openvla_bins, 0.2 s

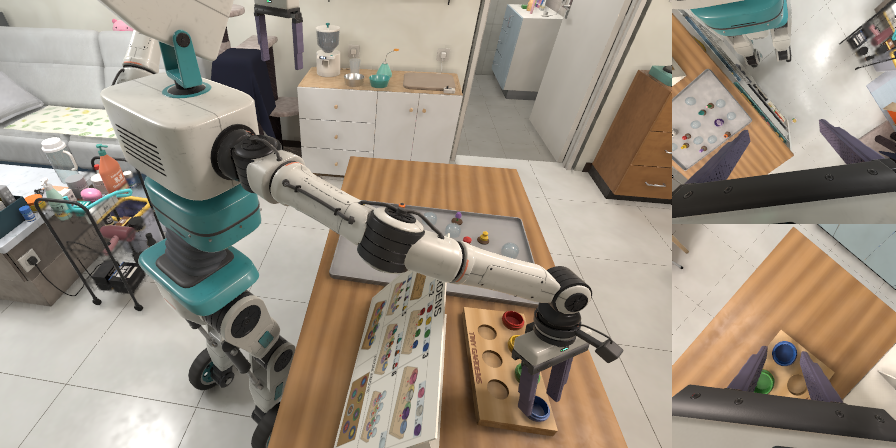R 393 338 719, 9 90 44, -93 23 -29, 61. L -158 -475 1082, 0 78 63, -77 -40 50, 128. Base. Camera 781, 0 -78 -63

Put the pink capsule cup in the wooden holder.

132 104 129 128 114 116 121 128 128 128 128 128 128 255 128 128 128
